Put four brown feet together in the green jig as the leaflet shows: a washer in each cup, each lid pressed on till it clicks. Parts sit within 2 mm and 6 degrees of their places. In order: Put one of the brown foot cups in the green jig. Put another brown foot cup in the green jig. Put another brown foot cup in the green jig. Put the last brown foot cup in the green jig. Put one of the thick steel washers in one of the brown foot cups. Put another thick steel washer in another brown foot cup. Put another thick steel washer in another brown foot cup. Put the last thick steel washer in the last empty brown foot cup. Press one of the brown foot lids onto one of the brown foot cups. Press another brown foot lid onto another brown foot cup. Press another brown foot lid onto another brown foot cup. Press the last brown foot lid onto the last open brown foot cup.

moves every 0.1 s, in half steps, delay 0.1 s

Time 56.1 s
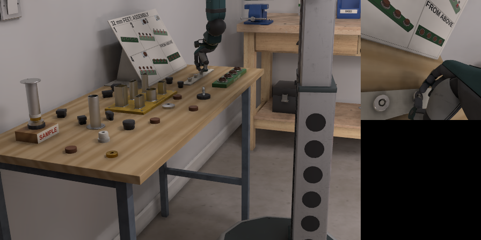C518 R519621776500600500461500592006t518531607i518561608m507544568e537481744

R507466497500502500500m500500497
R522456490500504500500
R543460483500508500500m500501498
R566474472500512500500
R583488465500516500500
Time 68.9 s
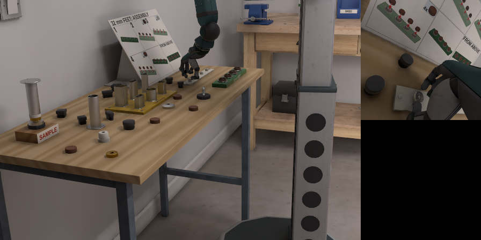C518 R506622746500600501440499580016t517525606i517569608m507544574e519481734

Rt500506500i500494500
Rt500505500i500499500
Rt500503499i500497499m500500498
Rt500505500i500495500m499500500
Rt500501500i500495500
Rt500502500i500496500m500500501
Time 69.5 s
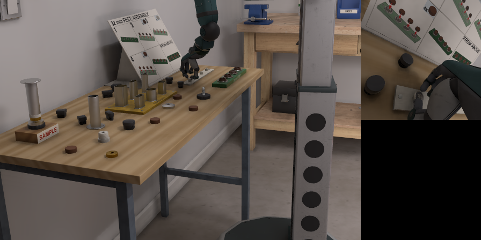C518 R506622746500600501440499580007t517531606i518563608m506543573e519482734

Rt500502500i500496500
Ri500501500
Rt500500499i500499499
Rt501502498i501497498m500500498
Rt501503497i501494497m500500497
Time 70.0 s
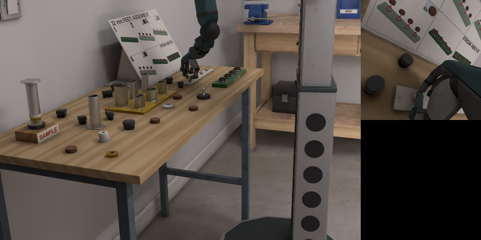C518 R506622746500600501440499580006t517532606i518562607m506543574e519481734

Ri501495498m500500497
Rt500505498i501494498m500500497
Rm500500497
Rm500500497
Rm500500497
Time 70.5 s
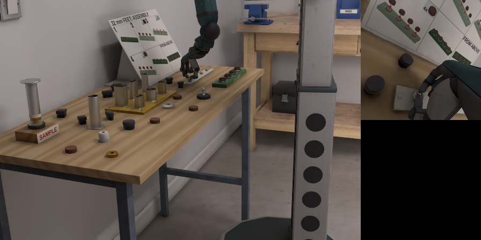C518 R506621746500600501440499580006t518532607i518561608m506544569e519481734

hold
R500498500m500500497
R500488500
R502474499m500500497
R515460493500502500500
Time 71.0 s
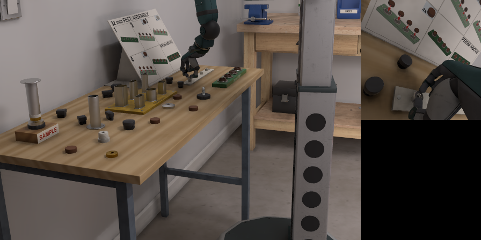C518 R506620746500600501440499580006t518532607i518561608m506544565e519480734

R531454486500506500500
R555464477500510500500m500501499
R576480470500514500500
R585494466500516500500
R585502464499518498500
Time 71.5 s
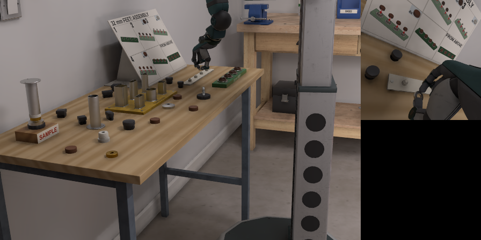C518 R520611740500600501448499585006t518532607i518561608m506545563e525473737

R577506467499518498500
R565508475500516500500
R548514480500512500500
R532516488500508500500
R515510495
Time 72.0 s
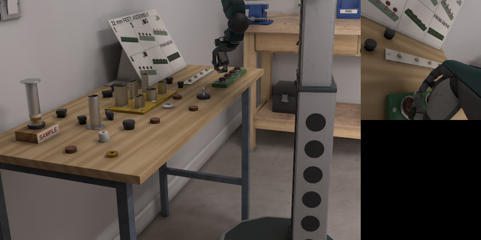C518 R537613733500600500460500592006t518532607i518561608m506545563e535481743

hold
hold
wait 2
R501510497
R501520497
R501520497
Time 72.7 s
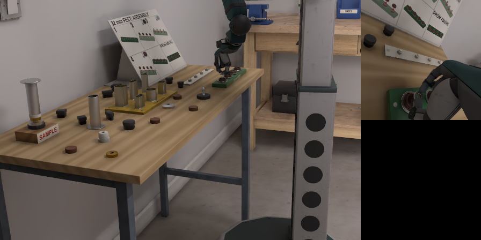C518 R538615732500600500461500592006t518532607i518561608m506545563e537484744

R502516499t500504498i501495498
R500510500t500501499i500498499
Rt500499500i500501500
Rt500496501i500503500
Rt500494501i500505500
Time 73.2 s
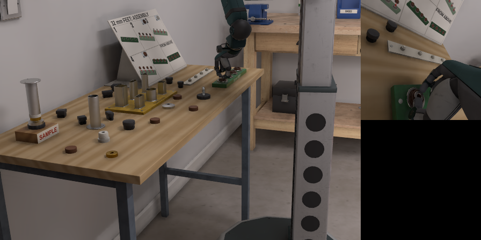C518 R538619732500600500461500592006t518531607i518561608m506545563e537487744

Rt499496500i499505500m500499504
Rm500498507
Rm500498507
Rm500500506
Rm500501505
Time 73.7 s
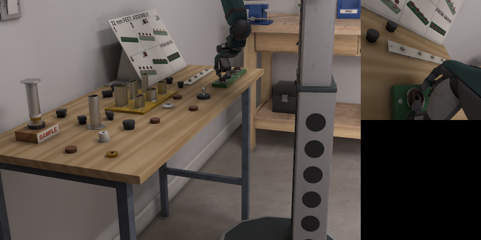C518 R538619732500600500461500592013t517526607i517567608m506543569e537487744

hold
hold
R500484500t500492501i499508500
R498470496500498500500
R483468477500490500500t499494500
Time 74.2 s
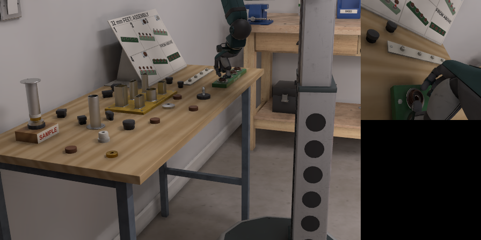C518 R538617732500600501461500592016t517525607i517569608m506543574e537486744

R465472457500480500500
R451482441500472500500t500500499
R445492433500466500500t500500499
R444498431500464500500
R445500433498466501500
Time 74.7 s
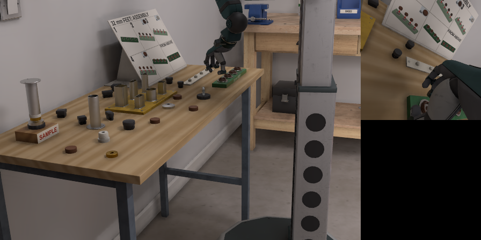C518 R529611720500600501443500582025t516519607i516575608m506544574e522483736

R449500431498466501500
R453500429500466500500
R458500427500466500500
R464500424498466501500
R467500423498466501500
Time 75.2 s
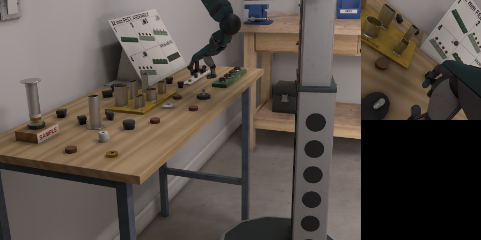C518 R516611702500600501419500559025t516519606i516575608m506544574e502485717

R472500423500464500500
R476500423501464502500
R480500421498466501500
R486500421498466501500
R489500422498466501500
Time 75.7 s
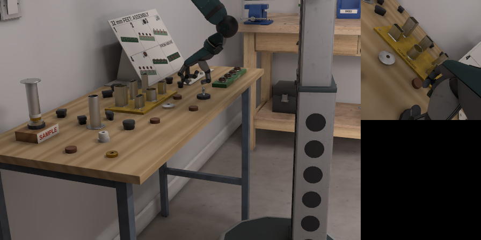C518 R509611679500600501403500526025t516519606i516575608m506544574e487486686

R490504421498466501500
R491508423500466500500
R492516425500466500500
R495524430498470501500
R496528451498480501500
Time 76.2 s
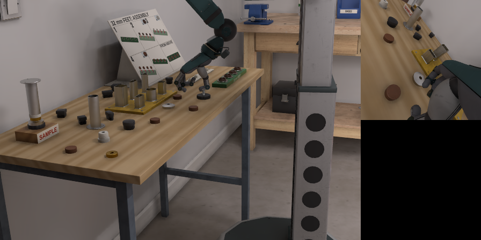C518 R506613661500600501400500497025t516519606i516575608m506544574e485488664

R497528473500490500500
R500518489
hold
R501500497500500500500
hold
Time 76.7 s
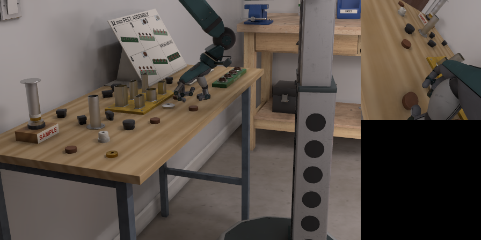C518 R506618654500600500401500487025t516519606i516575608m506544574e485492655

R500502500
R502514499
R504526498
R502528499500500500500
R502524499
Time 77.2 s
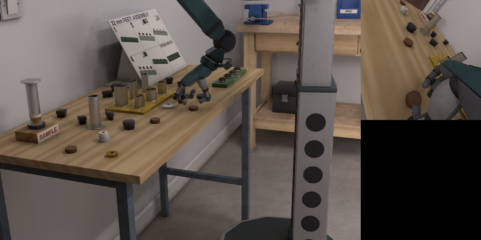C518 R506622653500600500401500487025t516519606i516575608m506544574e486495654

R500514500
hold
hold
Rt501506500i501494500
Rt501512500i501488500
Ri501489500
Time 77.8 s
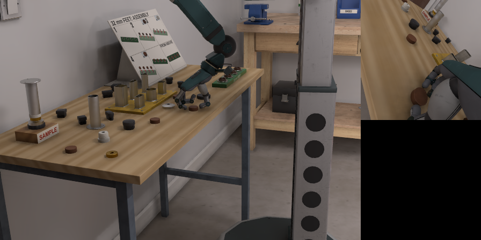C518 R506625653500600500401500487024t516520606i517574608m506544574e486498654

Rt500505500i500498500
Rt500496499i501498498
Rt500498498i501496497m500500497
Rt500500498i501494497
Rt500503499m500500497
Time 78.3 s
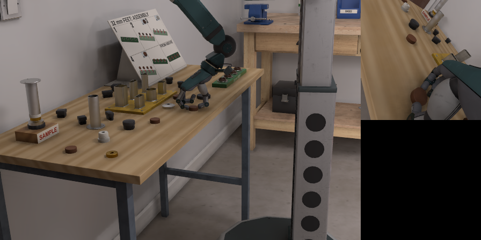C518 R506625653500600500401500487017t517523606i518567607m506544573e486498654

Rt501506499i501495499m500500497
Rm500500497
Ri501494499m500500497
R500498500i501493498m500500497
R500484500m500500497
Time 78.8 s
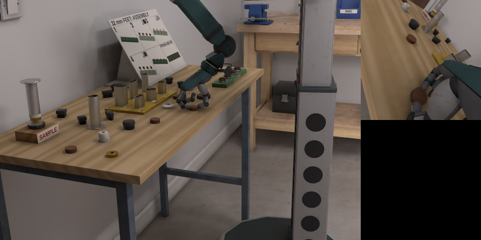C518 R506625653500600500401500487015t517525606i518567608m507544568e486498654

R501468502
R503454516500506500500m500500497
R503446536500516500500
R504454557500526500500
R506472572500532500500m500501499
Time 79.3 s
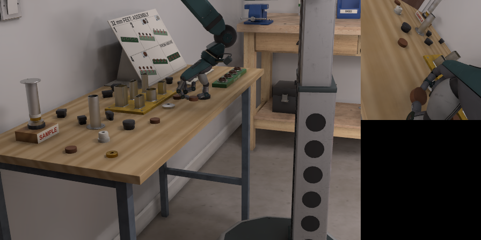C518 R507614658500600500400500495015t518525607i518566608m507544563e485488664

R509486577500534500500
R509494577500534500500
R510498579500536500500
R512500580502536499500
R515500581502534499500
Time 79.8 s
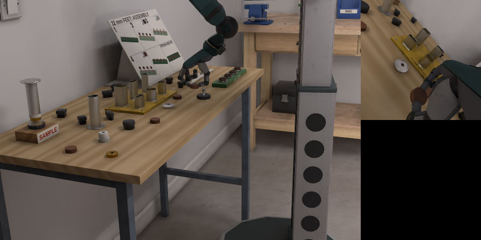C518 R509611677500600500403500525015t518525607i518566608m507545563e487487686

R518500579502534499500
R525500579500536500500
R531498578501536502500
R535498577502534499500
R538500575502534499500
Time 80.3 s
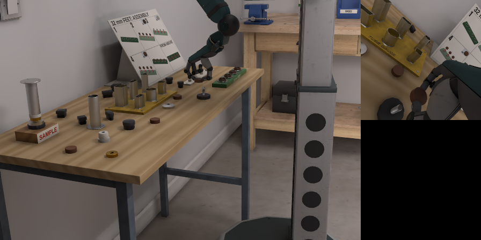C518 R514611698500600500417500555015t518525607i518566608m507545563e499485713

R545500574502536499500
R550500572500536500500
R554500570500536500500
R556500569502534499500
R555502567502532499500
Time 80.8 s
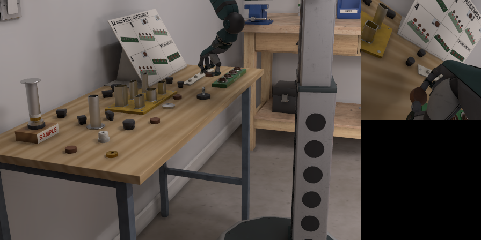C518 R527611719500600500442500582015t518525607i518566608m507545563e523482737

R551502565502528499500
R542504549499522498500
R531506534500516500500
R517504519
hold
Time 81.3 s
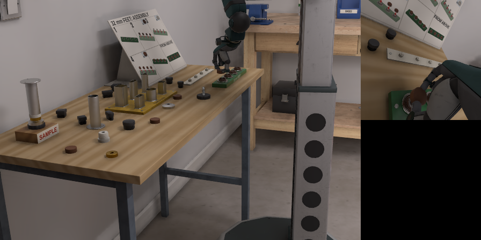C518 R537612732500600500460500592015t518525607i518566608m507545563e536481744

hold
R500498500500500500500
R500500500
R499510498498498496500
R501520497496496495500
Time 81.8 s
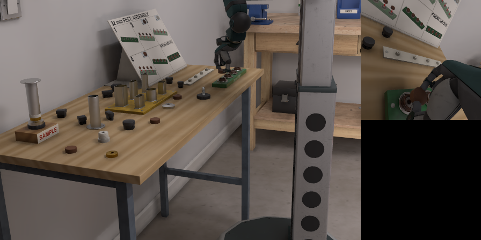C518 R538612733500600500461500592015t518525607i518566608m507545563e537481744

R499526498496496495500
R499528498496496495500
R500522500
R500516500
hold
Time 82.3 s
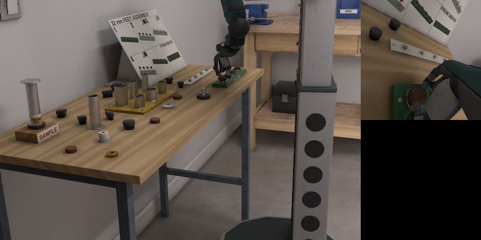C518 R538619732504600497458504591015t518525607i518567608m507545563e537485744

hold
R500500500
R500496500
R500494500
R502492499
R502494499
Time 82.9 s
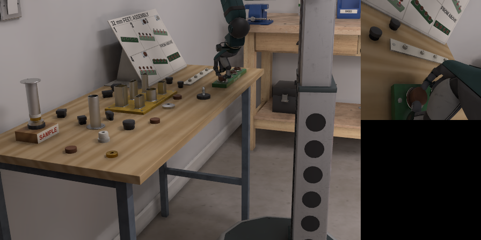C518 R538618732504600497458504591015t518525607i518567608m507545563e537485744

hold
hold
R500504500
R500508500t500503499i501495499
R500506500t500501499i500498499
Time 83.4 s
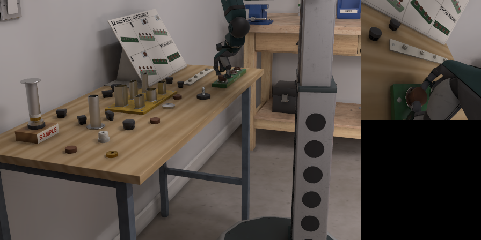C518 R538618732504600497458504591015t518525607i518567608m507545563e537484744

Rt500499500i500501500
Rt500496501i500503500
Rt499494502i499505500
Rt499494499i499507499m500499505
Rt499498498i499504499m500498507
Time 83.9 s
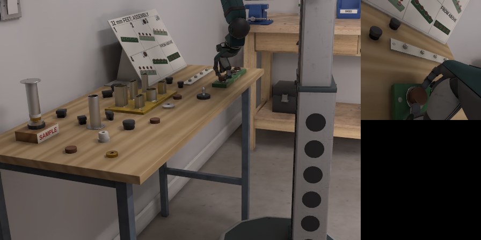C518 R538619732504600497458504591022t517520608i517571608m507545563e537485744

Rt500500499m500498507
Rt500501500m500500506
Rm500501505
hold
hold
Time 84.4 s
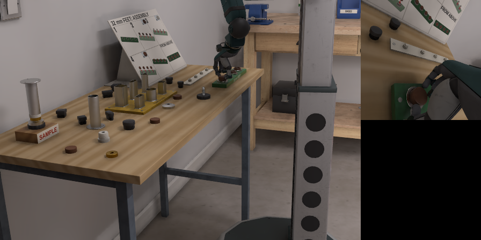C518 R538619732504600497458504591024t517519607i517574607m507543574e537485744

R500482500t500499500i500501500
R496466495500498500500
R481466469500490500500
R465474443500478500500
R454484427500470500500
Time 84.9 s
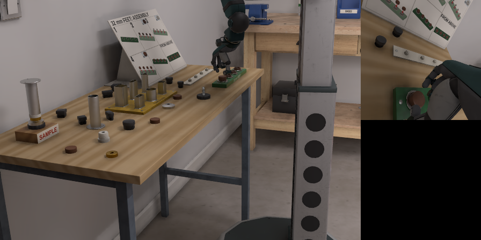C518 R536613728504600497453504588025t516519607i516575607m506544574e534480743

R449492418500464500500
R451498417500462500500
R453500420499462503500
R454500422499464503500
R455500424499462503500
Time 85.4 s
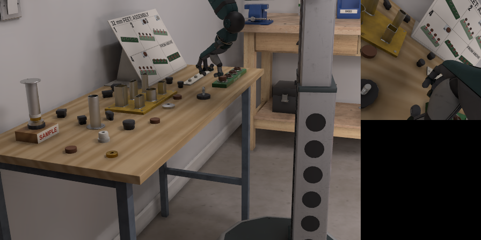C518 R523611707504600499426504567025t516519607i516575607m506544574e511484728

R455500426499462503500
R455500426499462503500
R456500428499464503500
R457500425498464501500
R456500421498462501500
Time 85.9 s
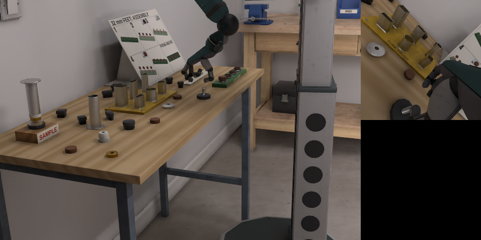C518 R512611687503600501407503538025t516519607i516575607m506544574e493485703

R453500420499462503500
R451500417499462503500
R449500411499464503500
R447500408499464503500
R445498404498466501500
